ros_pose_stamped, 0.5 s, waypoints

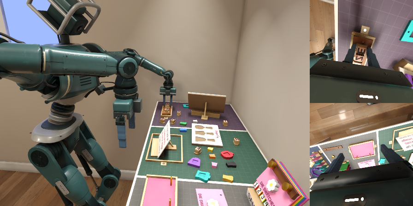R 376 -339 1051, 0 0 -100, 0 100 0, 110. L 458 493 845, -2 2 -100, 100 0 -2, 34. Base. Camera 523 -904 1364, -10 93 -34, 99 11 0
right_pose: {position: {x: 0.3764, y: -0.3391, z: 1.0507}, orientation: {x: 0.001, y: 1.000, z: 0.000, w: 0.000}}
right_gripper: {position: 0.1100}
left_pose: {position: {x: 0.4584, y: 0.4928, z: 0.8445}, orientation: {x: -0.706, y: -0.709, z: -0.002, w: 0.013}}
left_gripper: {position: 0.0337}
base: {forward: 0.0000, left: 0.0000, turn_left: 0.000}

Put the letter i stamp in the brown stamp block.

right_pose: {position: {x: 0.3763, y: -0.3391, z: 1.0508}, orientation: {x: 0.001, y: 1.000, z: 0.000, w: 0.000}}
left_pose: {position: {x: 0.4675, y: 0.4991, z: 0.9705}, orientation: {x: -0.825, y: -0.555, z: -0.091, w: 0.066}}
left_gripper: {position: 0.0406}
base: {forward: 0.0001, left: 0.0000, turn_left: 0.000}
